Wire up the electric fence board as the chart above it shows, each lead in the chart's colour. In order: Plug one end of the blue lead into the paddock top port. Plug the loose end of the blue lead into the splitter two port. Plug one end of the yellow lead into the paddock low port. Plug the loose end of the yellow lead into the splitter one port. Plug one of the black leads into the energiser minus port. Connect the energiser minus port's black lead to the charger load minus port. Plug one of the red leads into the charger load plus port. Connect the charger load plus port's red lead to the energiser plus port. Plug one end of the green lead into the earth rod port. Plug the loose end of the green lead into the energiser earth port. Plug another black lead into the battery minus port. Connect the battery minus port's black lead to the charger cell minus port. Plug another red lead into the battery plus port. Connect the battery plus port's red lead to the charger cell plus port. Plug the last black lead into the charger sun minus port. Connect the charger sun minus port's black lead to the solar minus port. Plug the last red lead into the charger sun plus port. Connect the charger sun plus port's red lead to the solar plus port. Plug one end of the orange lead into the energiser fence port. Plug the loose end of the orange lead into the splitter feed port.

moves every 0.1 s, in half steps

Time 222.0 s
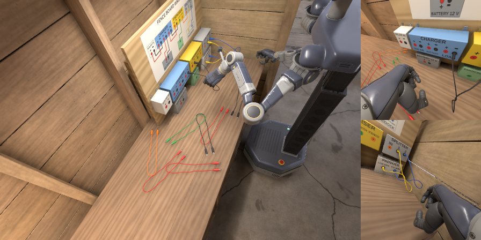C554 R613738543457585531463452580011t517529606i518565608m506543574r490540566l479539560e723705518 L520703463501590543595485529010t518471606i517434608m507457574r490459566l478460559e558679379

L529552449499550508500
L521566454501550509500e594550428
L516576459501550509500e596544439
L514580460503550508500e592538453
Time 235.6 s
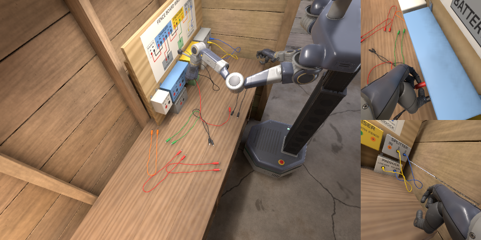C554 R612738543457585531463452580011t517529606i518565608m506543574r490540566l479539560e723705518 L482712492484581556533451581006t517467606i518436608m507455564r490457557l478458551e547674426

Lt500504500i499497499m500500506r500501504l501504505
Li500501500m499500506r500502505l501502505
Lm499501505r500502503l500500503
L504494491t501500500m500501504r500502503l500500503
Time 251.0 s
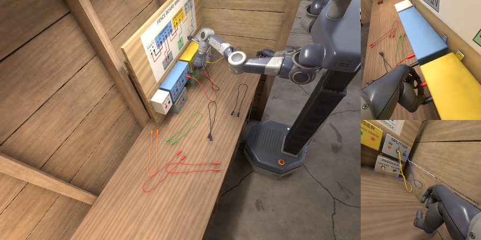C554 R613738544457585531463452580011t517529606i518565608m506543574r490540566l479539560e723705518 L495712515484591539541470586000t517461606i518441608m506455563r490457556l478458551e552662451

hold
L501498496500500500500
hold
hold
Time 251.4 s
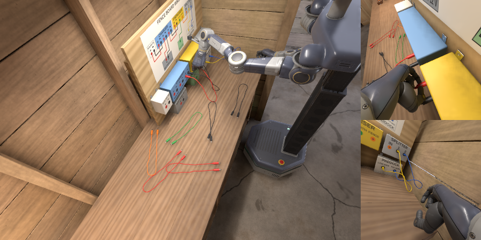C554 R613738544457585531463452580011t517529606i518565608m506543574r490540566l479539560e723705518 L495712515484591539541470586000t517461606i518441608m506455563r490457556l478458551e553662451

hold
L501498496
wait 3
Lt504478483i506527481
Lt501490494i502513494
Lt500501500i500500501
Lt500501500i500498500
Lt501502499i500496499
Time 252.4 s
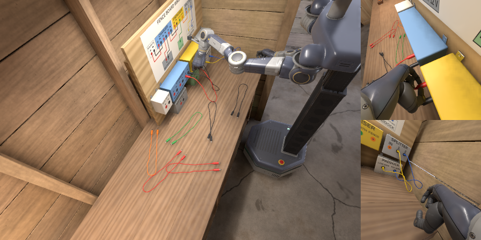C554 R612738543457585531463452580011t517529606i518565608m506543574r490540566l479539560e723705518 L494712515484591539541470586001t516464606i518440609m506455563r490457556l478458551e553662451

Lt501503499i500496499
L503500499t501508501i499494499m500501504r500500503l500501503
Li499496499m500502507r500501504
Lt501504501i500499500m500502507r500502507l501502506
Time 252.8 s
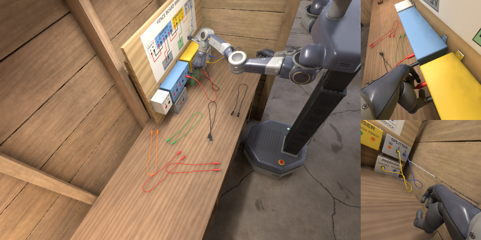C554 R613738544457585531463452580011t517529606i518565608m506543574r490540566l479539560e723705518 L495712515484591539541470586010t517470607i517434608m506457566r490458558l478459553e553662451

Lt500501500i500501500m500500506l500501504
R501498498 Lm500499505r500500503l500500502
R496484488498498499500 L503492493r500500502l500500502
R489466474494496500500 L504486484500498500500r500500502
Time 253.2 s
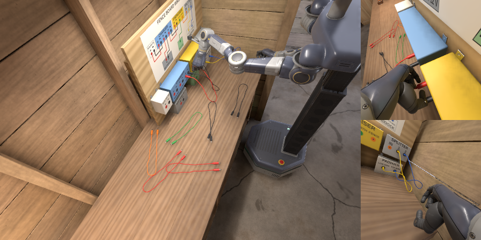C554 R612737543457585530463453580011t517529606i518565608m506543574r490540566l479539560e723705518 L495711515484591539541470586010t517471607i517435608m506457573r490459563l478460557e552662451

R479446457491494501500 L507478481
R467432448487492499500 L512470481r500500502l500500501
R447432449485490500500 L524466477499502502500l500500501
R427440456485490500500 L536466469497502503500
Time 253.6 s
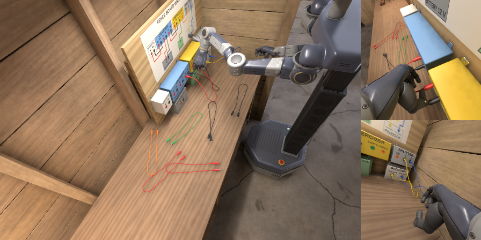C554 R604724533455587520458460582011t517529606i518565608m506543574r490540566l479539560e712716517 L498706511483591539541471586010t517471607i517435608m506457574r490459566l478461559e550661445

R413448465485490500500 L548472455496504505500
R404456472485490500500 L560476436495508507500e477504424
R397462478485490500500 L565480418492512510500e479504412
R390462479483490500500 L559484403491514511500e485502399
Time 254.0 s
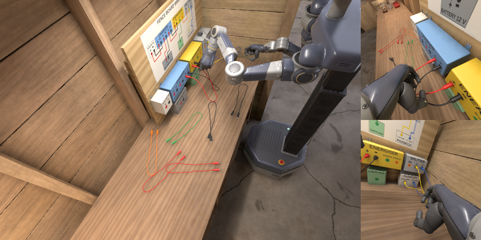C554 R584715526455589506452470582011t517529606i518565608m506543574r490540566l479539560e677731513 L509700499480591536547477585010t517471607i517435608m506457574r490459566l478461559e545662429

R383462481483490500500 L540488389490514513500e490478390
R380462482483490500500 L511494382488514513500e499472379
R381462480482490501500 L488504381489516511500e512490375
R381460480482492501500 L474518384491516511500e523506378
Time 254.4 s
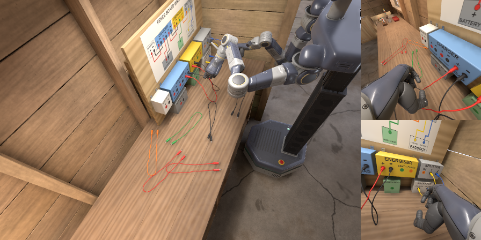C554 R558707521456589491445482582011t517529606i518565608m506543574r490540566l479539560e642729513 L512699474474591532558488580010t517471607i517435608m506457574r490459566l478461559e546659403

R382462478483492500500 L471534396492514514500e531510392
R384466473481492499500 L475552423493514512500
R393472461480492501500 L482558449494512510500
R417480449484494502500 L489546470497506507500
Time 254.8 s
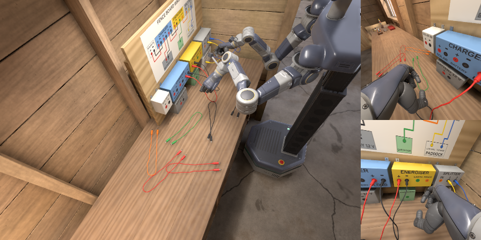C554 R532700513459588476440494580011t517529606i518565608m506543574r490540566l479539560e620717512 L506709456469590530567498574010t517471607i517435608m506457574r490459566l478461559e552663384

R445490443487496501500 L494528483498504506500e512524481
R468496451491498501500 L499512493e506522496
R483498467495498502500 L503504497e502510501
R493498484 L504500501
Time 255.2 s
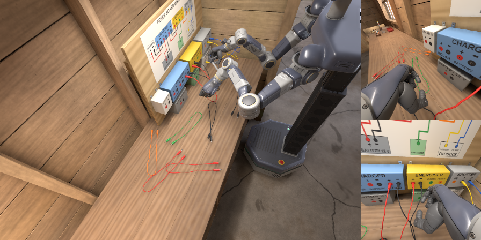C554 R523699503460586469438499578011t517529606i518565608m506543574r490540566l479539560e615712508 L505714453468590530568500573010t517471607i517435608m506457574r490459566l478461559e554667382

R500500496
hold
hold
hold
hold
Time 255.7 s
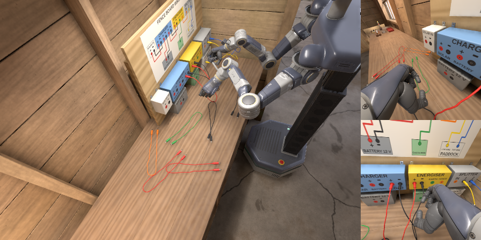C554 R523699502459586468438499578011t517529606i518565608m506543574r490540566l479539560e615712508 L505714453468590530568500573010t517471607i517435608m506457574r490459566l478461559e554667382

hold
R506498502
R505498504 L503498503
hold
L504498501
hold
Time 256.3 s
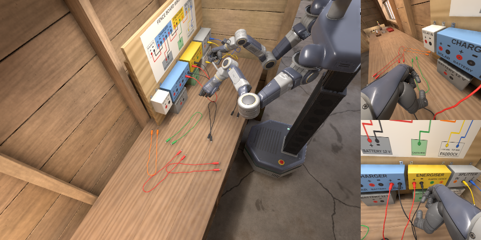C554 R523699502459586468438499578011t517529606i518565608m506543574r490540566l479539560e615712508 L505714454468590530568500573010t517471607i517435608m506457574r490459566l478461559e554667382

hold
L504498501 B500501500
B500505500
B500511500
B500519500
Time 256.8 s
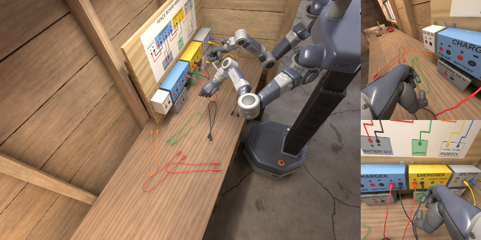C554 R523699501459586468438500578011t517529606i518565608m506543574r490540566l479539560e614712506 L505714453468590530568500573010t517471607i517435608m506457574r490459566l478461559e553667380

B500526500
R500500494 B500533500
B500539500
B500544500
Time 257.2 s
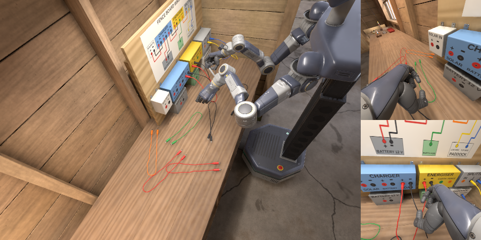C554 R516699488459586468438499578011t517529606i518565608m506543574r490540566l479539560e608712494 L498714440468590530568500573010t517471607i517435608m506457574r490459566l478461559e547667368

B500549500
B500553500
B500557500
B500560500
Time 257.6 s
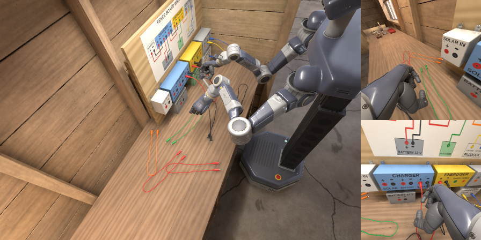C554 R506699468459586468438499578011t517529606i518565608m506543574r490540566l479539560e598712474 L488714419468590530568500573010t517471607i517435608m506457574r490459566l478461559e537667347

B500562500
B500563499
B501564499
B501563500
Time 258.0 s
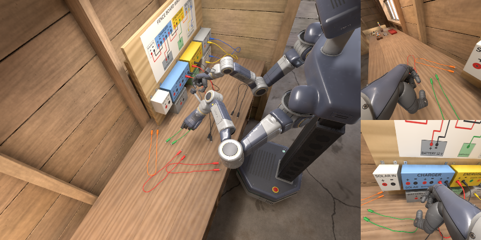C554 R494699443459586469438499578011t517529606i518565608m506543574r490540566l479539560e586712449 L476714395468590530568500573010t517471607i517435608m506457574r490459566l478461559e524667323

B500562500
B500560500
B500557500
B500553500
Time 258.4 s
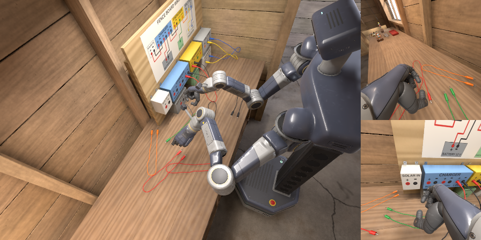C554 R482699419459586469438499578011t517529606i518565608m506543574r490540566l479539560e574712425 L464714371468590530568500573010t517471607i517435608m506457574r490459566l478461559e512667299

R505498504498500499500 B500549500
B500544500
R503498503 B500538500
B500532500
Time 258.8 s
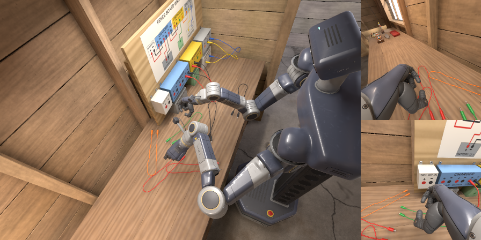C554 R474699402460586468438500578011t517529606i518565608m506543574r490540566l479539560e565712408 L455714353468590530568500573010t517471607i517435608m506457574r490459566l478461559e504667282

B500526500
B500519500
B500511500
B500504500
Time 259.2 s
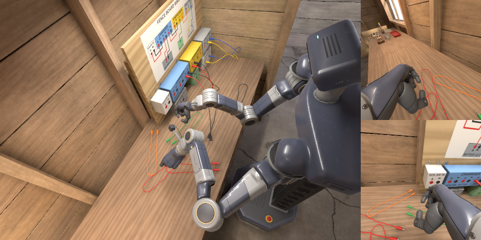C554 R470699394460586468438500578011t517529606i518565608m506543574r490540566l479539560e561712400 L451714345468590530568500573010t517471607i517435608m506457574r490459566l478461559e500667274

hold
hold
hold
hold
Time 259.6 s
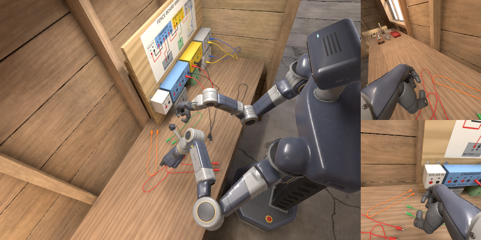C554 R470699395460586468438500578011t517529606i518565608m506543574r490540566l479539560e561712400 L452714346468590530568500573010t517471607i517435608m506457574r490459566l478461559e500667274

hold
hold
hold
hold
